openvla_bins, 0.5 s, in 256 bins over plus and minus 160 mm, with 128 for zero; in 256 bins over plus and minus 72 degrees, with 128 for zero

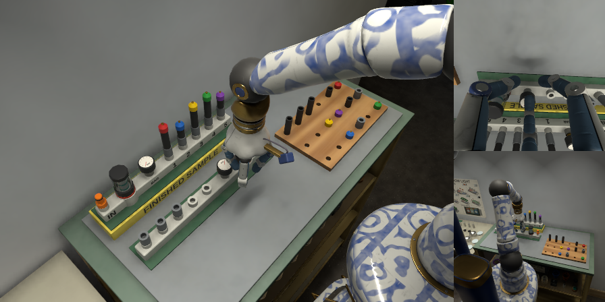R 40 43 811, -1 64 77, -93 27 -23, 33, tips 0 -25 146, 21 13 147, -21 12 146. Base. Camera 770, -1 -64 -77

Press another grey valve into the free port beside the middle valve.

208 95 162 128 129 129 59 128 128 128 128 128 128 128 128 128 128 128 128
